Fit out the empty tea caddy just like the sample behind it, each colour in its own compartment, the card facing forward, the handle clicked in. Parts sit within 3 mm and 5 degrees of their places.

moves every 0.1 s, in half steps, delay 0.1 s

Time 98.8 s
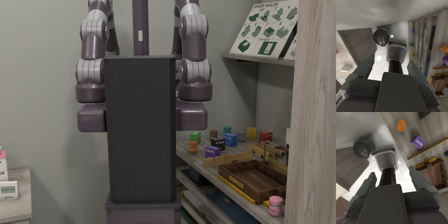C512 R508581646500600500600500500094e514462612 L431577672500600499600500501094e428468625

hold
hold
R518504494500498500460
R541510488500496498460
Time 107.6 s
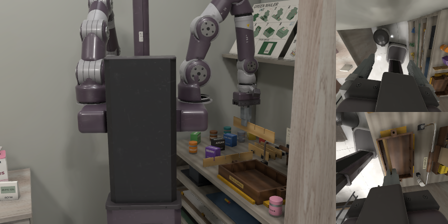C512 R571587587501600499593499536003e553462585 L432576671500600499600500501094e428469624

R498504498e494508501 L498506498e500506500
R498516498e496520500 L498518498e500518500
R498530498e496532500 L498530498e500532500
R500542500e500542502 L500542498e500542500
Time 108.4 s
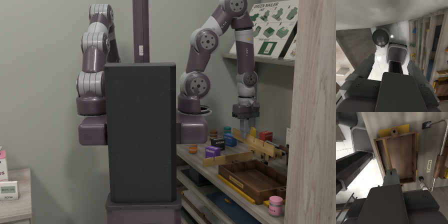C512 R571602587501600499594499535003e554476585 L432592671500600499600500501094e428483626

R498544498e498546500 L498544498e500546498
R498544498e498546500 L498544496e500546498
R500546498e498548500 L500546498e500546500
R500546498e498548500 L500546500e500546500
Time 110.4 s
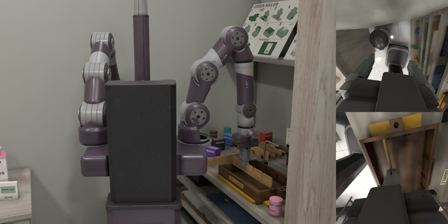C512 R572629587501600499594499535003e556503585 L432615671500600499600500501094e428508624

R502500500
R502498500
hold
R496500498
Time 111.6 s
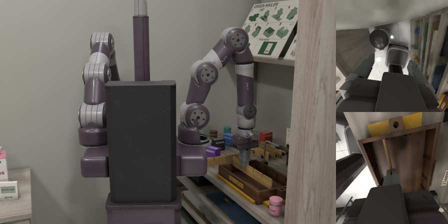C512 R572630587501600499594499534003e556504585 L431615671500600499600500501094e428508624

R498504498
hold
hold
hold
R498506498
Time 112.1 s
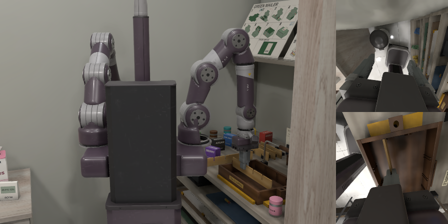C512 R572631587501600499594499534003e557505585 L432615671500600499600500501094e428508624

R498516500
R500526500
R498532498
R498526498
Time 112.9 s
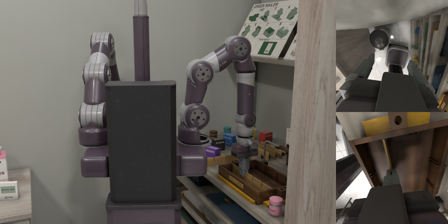C512 R571638587501600499594499534003e559512586 L432615671500600499600500501094e428508624

hold
R498498500500500500511
hold
hold
hold
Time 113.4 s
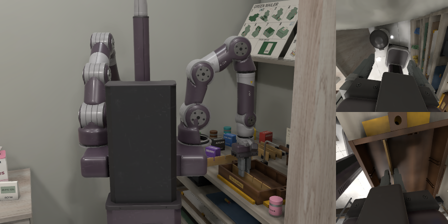C512 R571638587501600499594499534014e559512586 L432615671500600499600500501094e428508624

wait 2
R500484498
R498468500500502500500
R497452512500512500500
R497448530500526500500e453458512
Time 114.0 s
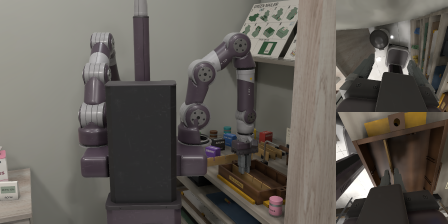C512 R572632588501600499595499531014e557507586 L432615671500600499600500501094e428508624

R493462559500550500500e438480525 Le500500498
R488482587502572500500e453498540 Le500498500
R487494608502588500500
R488500615502594500516
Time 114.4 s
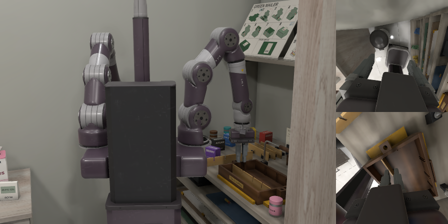C512 R570627604501600498599498485014e548504594 L431615671500600500600500501094e428508624

R488504617502596500500
R486504616504596500500
R486504614504594500500
R487502606504588502500
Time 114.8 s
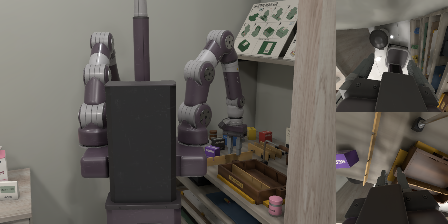C512 R568628628501600498568498426030e546508607 L432615671500600499600500501094e428508624

R489502583504570502500
R493500557504548500500
R494500527504524500500
R497498508
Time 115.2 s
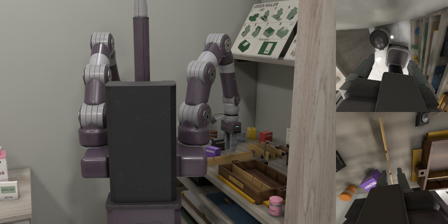C512 R566629641501600499537499407030e546510614 L432616671500600499600500501094e428508624

hold
hold
hold
hold
R496512500500502500500e512504519 Le501492508
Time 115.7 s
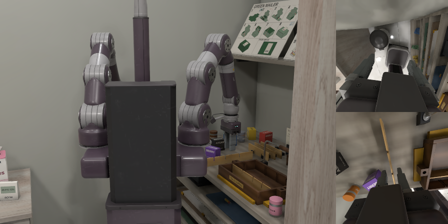C512 R566629641500600500536500407030e545510614 L431615671500600499600500501094e428508624

R494526501
R494544501
R496552500500500500500
R496542498
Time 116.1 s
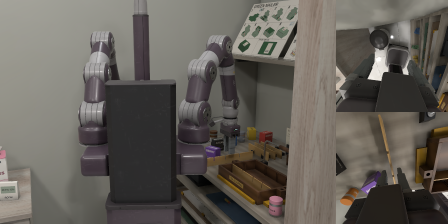C512 R565634642500600500536500407030e548513619 L431616671500600499600500501094e428507625

R498524498500500500500
R498508498
hold
hold
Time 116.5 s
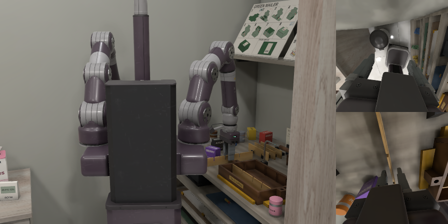C512 R565641642500600499535500406030e551518622 L432615671500600499600500501094e428507625

R500498498500500500470
hold
hold
hold
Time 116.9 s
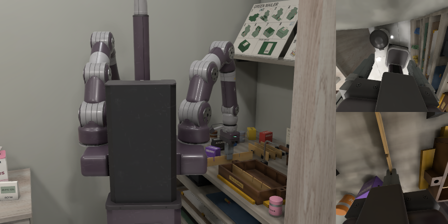C512 R565641642500600499535499407003e551518622 L432615671500600499600500501094e428507625

R498498498
hold
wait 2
R500482498
R500462498
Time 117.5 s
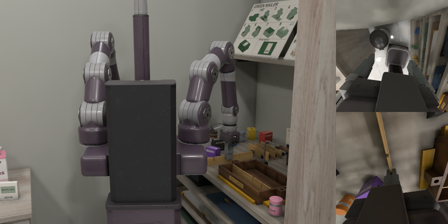C512 R565640642500600499535499406003e551518622 L432615671500600499600500501094e428507625

R503436494500496500500
R511420485500488500500
R529422463500470500500
R549434442500452502500
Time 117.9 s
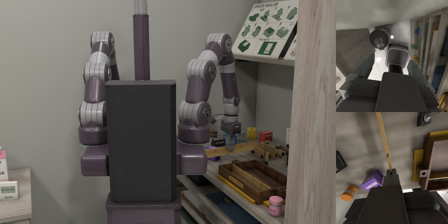C512 R568625639500600500545500411003e546507611 L431615671500600499600500501094e428507625

R566444426500438502500
R575450417498430500500
R571460412498426498500
R562468406498424498500
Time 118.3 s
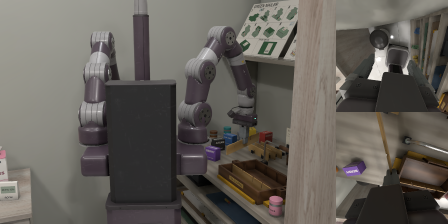C512 R581616625499600501577501436003e547503601 L432615671500600499600500501094e428507625

R543486396498424498500
R524504387500424500500
R510520381500422500500
R504528381498422498500
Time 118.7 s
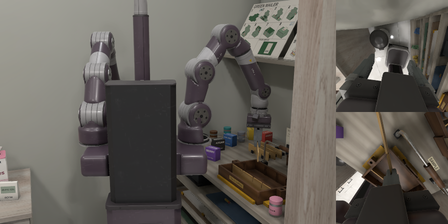C512 R589614604499600501599501485003e549501591 L432615671500600499600500501094e428507625

R499536392498432498500
R498542410498444498500
R497542442498464500500
R498534472498482500500
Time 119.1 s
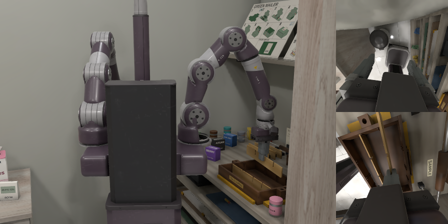C512 R589622583500600501596500530003e554504582 L432615671500600499600500501094e428507625

R499520490
hold
hold
hold
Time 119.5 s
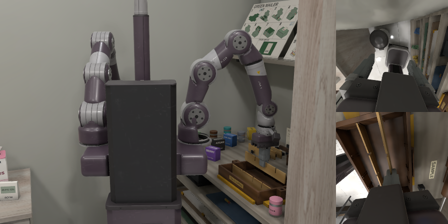C512 R589626581499600500594501534003e558506581 L432615671500600499600500501094e428507625

R498506500500498498500
R496514500
R496514500500498498500
R498510500
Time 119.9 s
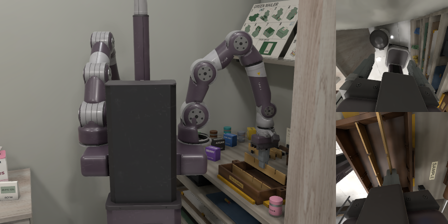C512 R589628581500600500594500535003e559507581 L432615671500600499600500501094e428507625

R500504500
R502500500
R502500500
hold
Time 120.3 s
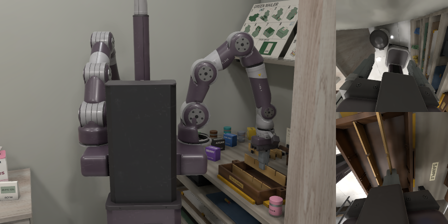C512 R589629582501600500594500535003e560508581 L432615671500600499600500501094e428507625

R496500498
R492500497
R492500497
hold
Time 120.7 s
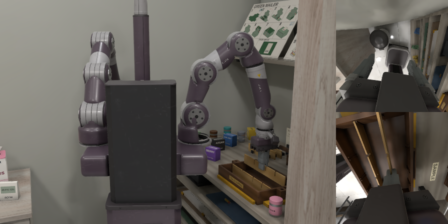C512 R589629581501600500594499535003e560508581 L432615671500600499600500501094e428507625

R500500500
R504500502
R502500500
R498502498
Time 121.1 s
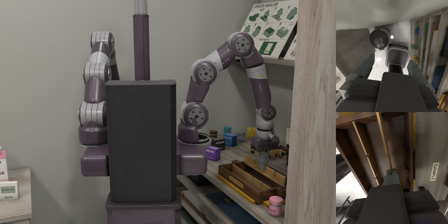C512 R589630582500600500594500534003e561508581 L432615671500600499600500501094e428507625

R498504498502498500500
R498504498
hold
hold
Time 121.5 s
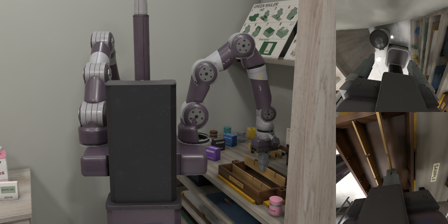C512 R589631581500600500594499535003e562509581 L432615671500600499600500501094e428507625

hold
R498500498
R498502498
R498502500
R498502500
hold
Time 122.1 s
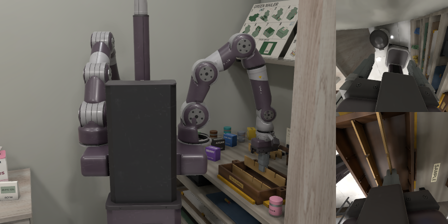C512 R589631581500600500594499535003e562509581 L432615671500600499600500501094e428507625

R498500498
hold
hold
R498506498
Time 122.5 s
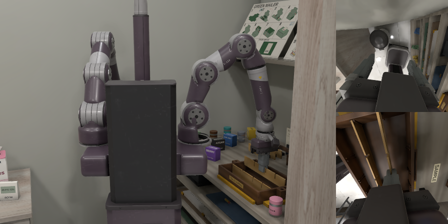C512 R589632581500600500594499535003e562510581 L432615671500600499600500501094e428507625

R498514498
R498526498
R498530500
R498524500
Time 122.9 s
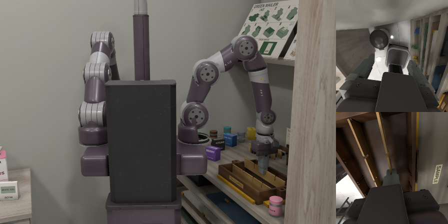C512 R589635581500600501594499535003e565512581 L432615671500600499600500501094e428507625

R498514498
R498506498
hold
hold
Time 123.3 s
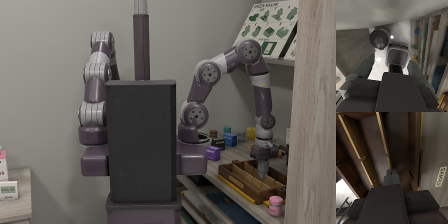C512 R589639581501600499594499535003e568515581 L431615671500600499600500501094e428507625

R498500500502500500511
hold
hold
hold
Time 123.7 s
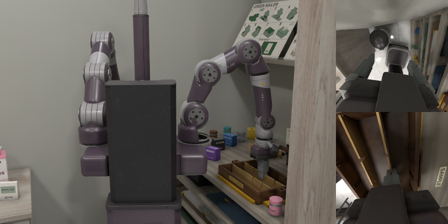C512 R589639581501600500594499535003e568515581 L431615671500600499600500501094e428507625

hold
hold
hold
hold
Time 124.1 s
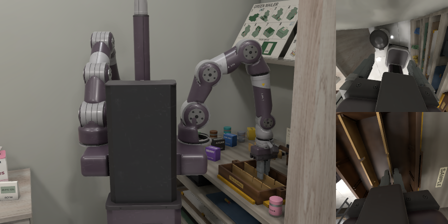C512 R589639581501600500594499535014e568515581 L432615671500600499600500501094e428507625

R498480498
R498462502
R496448518
R494446543
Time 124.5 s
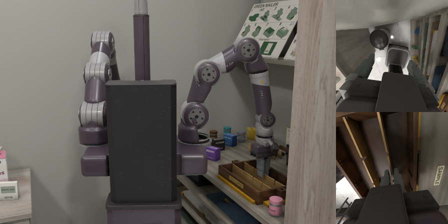C512 R589635582501600500594499535014e565512581 L432615671500600499600500501094e428507625

R493462577
R491484607500500502516
R489498623500500502500
R489500627
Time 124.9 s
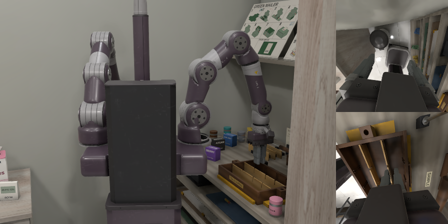C512 R588628596501600500594499535014e558507589 L431615671500600499600500501094e428507625

R493500627
R501500626
R517502623
R536502619
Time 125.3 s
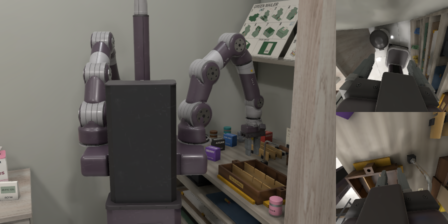C512 R587628623501600499594500535030e557510604 L432615671500600499600500501094e428507625

R550502616
R556502616502502500500
R558500613
R556500608502500500500
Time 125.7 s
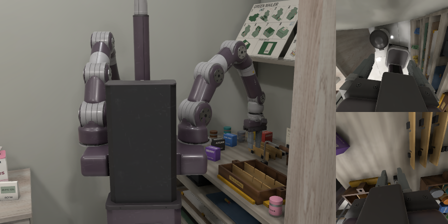C512 R596628647500600499594500534030e562518617 L432615671500600499600500501094e428507625

R544500585
R529502558
R515500529
R503498510
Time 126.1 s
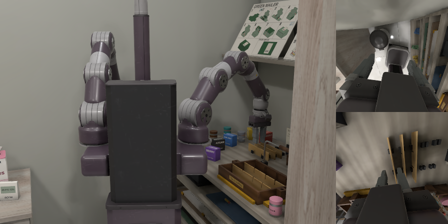C512 R605629665499600499594501535030e566529626 L432615671500600499600500501094e428507625

hold
hold
R496512502
R494526505
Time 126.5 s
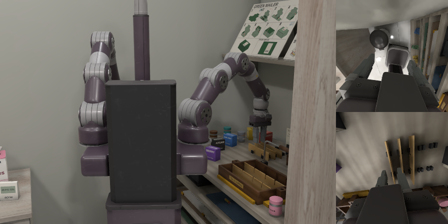C512 R606629666500600500594500534030e567530627 L432615671500600499600500501094e428507625

R492544503
R494552501
R496542500
R498524498
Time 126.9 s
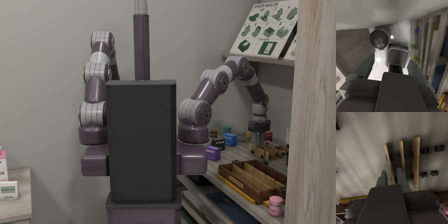C512 R605639667499600500594501534030e569536630 L432615671500600499600500501094e428507625

R498508498
hold
hold
R498498498502500498470
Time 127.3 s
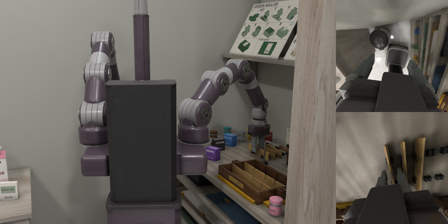C512 R605641667500600500594500534030e569537630 L432615671500600499600500501094e428507625

hold
R498498498500500500500
hold
hold
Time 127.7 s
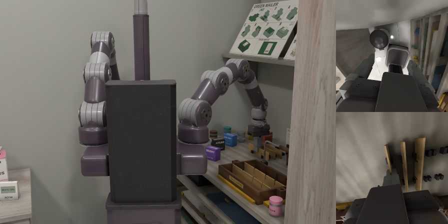C512 R605641667500600500594500534003e569537630 L432615671500600499600500501094e428507625

hold
R500488498
R500474498
R498448498
R495428494500502498500
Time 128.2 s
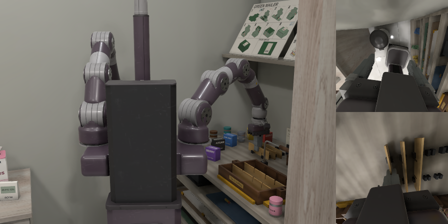C512 R605638667500600500594500535003e568533629 L432615671500600499600500501094e428507625

R484424477500510500500
R470436458500518500500
R452458432500530500500
R436478409498540502500
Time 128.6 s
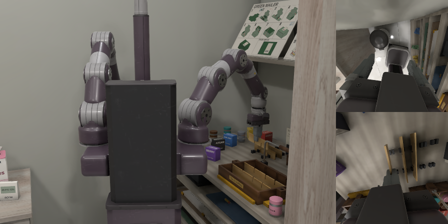C512 R602625663501600501596499528003e564524624 L432615671500600499600500501094e428507625

R427490396498546502500
R425494394498548502500
R425496394498548502500
R424496392498548502500
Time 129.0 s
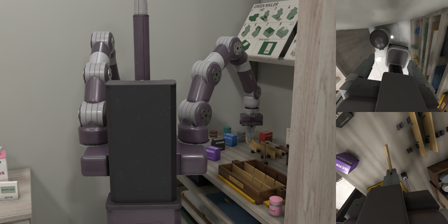C512 R589622644501600501600499498003e555512613 L432615671500600499600500501094e428507625

R428496392498548500500
R438494391498548500500
R464494389498548502500
R492496386498546502500
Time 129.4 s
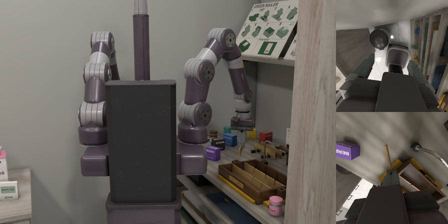C512 R575621623501600501593499464003e546504600 L431615671500600499600500501094e428507625

R518498382498548502500
R534496381498548500500
R540496380496548500500
R542496380496548500500
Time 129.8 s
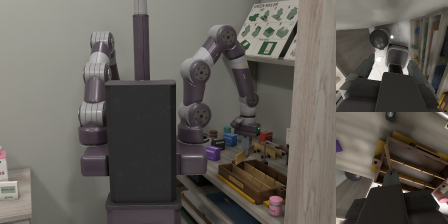C512 R577621599500600502576501435003e546502588 L431615671500600499600500501094e428507625

R542496378496548500500
R540496380496546498500
R535506393496542498500
R530518411498536500500
